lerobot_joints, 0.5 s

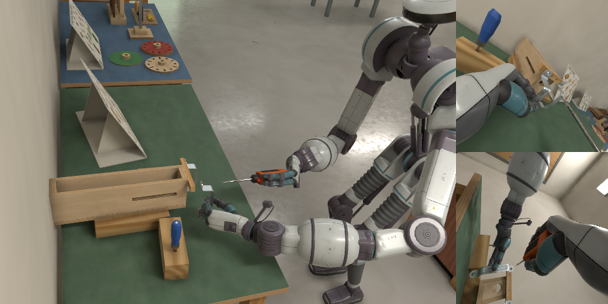R joints 26 4 -39 110 -30 -4 -30, 656 180 966, 100 8 -2, -6 87 48, 35, tips 21 32 153, 30 88 155, 6 88 154. L joints 56 45 -44 77 134 -28 -3, 837 206 897, 9 -96 -26, -100 -9 0, 2, tips 22 -46 153, 30 -68 155, 6 -68 155. Torso joints 488. Base. Camera 1146 1197 1888, -26 -76 -60, -97 23 13
{"right_j1.pos": 25.8, "right_j2.pos": 4.4, "right_j3.pos": -38.8, "right_j4.pos": 109.5, "right_j5.pos": -29.8, "right_j6.pos": -4.5, "right_j7.pos": -30.2, "right_grip.pos": 30, "right_thumb_x.pos": 21.2, "right_thumb_y.pos": 32.2, "right_thumb_z.pos": 152.9, "right_index_x.pos": 29.7, "right_index_y.pos": 87.7, "right_index_z.pos": 154.6, "right_middle_x.pos": 5.8, "right_middle_y.pos": 88.4, "right_middle_z.pos": 154.1, "left_j1.pos": 56.5, "left_j2.pos": 44.6, "left_j3.pos": -44.4, "left_j4.pos": 76.9, "left_j5.pos": 133.5, "left_j6.pos": -27.6, "left_j7.pos": -3.1, "left_grip.pos": 1, "left_thumb_x.pos": 21.7, "left_thumb_y.pos": -46.2, "left_thumb_z.pos": 152.8, "left_index_x.pos": 30.3, "left_index_y.pos": -68.0, "left_index_z.pos": 154.5, "left_middle_x.pos": 5.7, "left_middle_y.pos": -68.5, "left_middle_z.pos": 154.7, "t1.pos": 488.0, "forward.pos": 0.0, "left.pos": 0.0, "turn_left.pos": 0.0}

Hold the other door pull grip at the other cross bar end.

{"right_j1.pos": 27.6, "right_j2.pos": 11.3, "right_j3.pos": -36.4, "right_j4.pos": 111.7, "right_j5.pos": -25.8, "right_j6.pos": -4.0, "right_j7.pos": -26.8, "right_grip.pos": 17, "right_thumb_x.pos": 24.3, "right_thumb_y.pos": 70.1, "right_thumb_z.pos": 139.0, "right_index_x.pos": 30.1, "right_index_y.pos": 61.0, "right_index_z.pos": 146.6, "right_middle_x.pos": 6.1, "right_middle_y.pos": 76.3, "right_middle_z.pos": 150.7, "left_j1.pos": 56.4, "left_j2.pos": 44.6, "left_j3.pos": -44.4, "left_j4.pos": 77.0, "left_j5.pos": 133.6, "left_j6.pos": -27.6, "left_j7.pos": -3.1, "left_grip.pos": 0, "left_thumb_x.pos": 25.6, "left_thumb_y.pos": -70.3, "left_thumb_z.pos": 143.7, "left_index_x.pos": 28.8, "left_index_y.pos": -52.4, "left_index_z.pos": 148.2, "left_middle_x.pos": 6.2, "left_middle_y.pos": -60.6, "left_middle_z.pos": 151.2, "t1.pos": 488.1, "forward.pos": 0.0, "left.pos": 0.0, "turn_left.pos": 0.0}
